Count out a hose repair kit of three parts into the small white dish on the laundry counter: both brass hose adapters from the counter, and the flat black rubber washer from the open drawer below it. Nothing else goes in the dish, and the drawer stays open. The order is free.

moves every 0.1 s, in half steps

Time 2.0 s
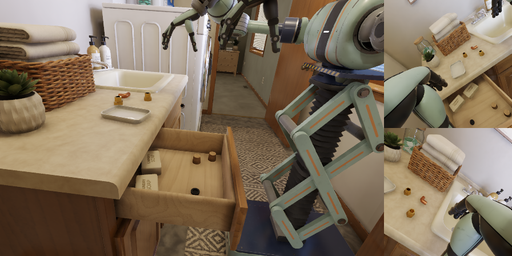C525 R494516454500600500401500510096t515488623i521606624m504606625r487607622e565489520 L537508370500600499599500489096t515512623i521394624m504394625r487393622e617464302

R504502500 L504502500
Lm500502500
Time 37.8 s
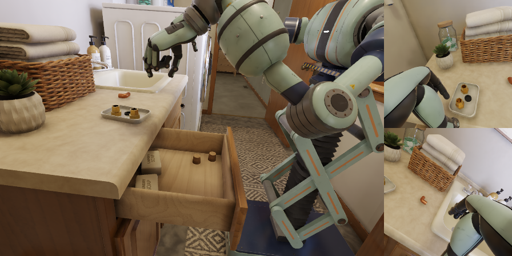C525 R494516454500600500401500510096t515488623i521606624m504606625r487607622e565489520 L488528382485594530591501541025t515481624i515426626m506456574r490459566e572534340

L564470501
L536484501
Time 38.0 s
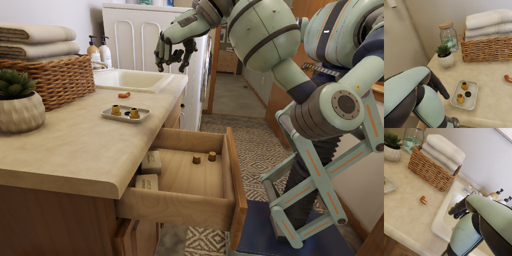C525 R494516454500600500401500510096t515488623i521606624m504606625r487607622e565489520 L494524382485594530591501541025t515481624i515426626m506456574r490459566e573534338

L514498499
hold
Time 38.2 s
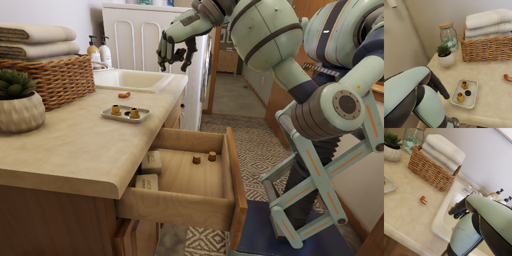C525 R494516454500600500401500510096t515488623i521606624m504606625r487607622e565489520 L494524382486594530591501541025t515481624i515426626m506456574r490459566e573534337

L503502499
hold
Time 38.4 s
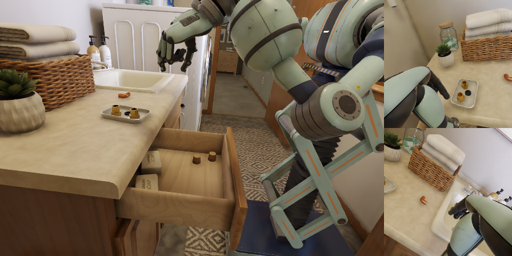C525 R494516454500600500401500510096t515488623i521606624m504606625r487607622e565489520 L494524382486594531591500541025t515481624i515426626m506456574r490459566e573534337

hold
hold
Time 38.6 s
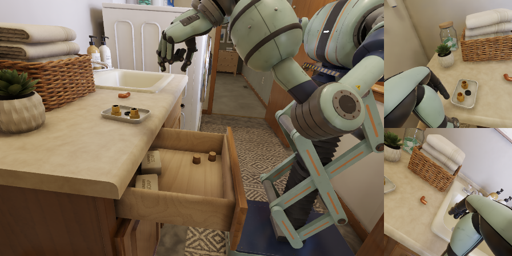C525 R494516454500600500401500510096t515488623i521606624m504606625r487607622e565489520 L494524382486594531591500541025t515481624i515426626m506456574r490459566e573534338

hold
hold
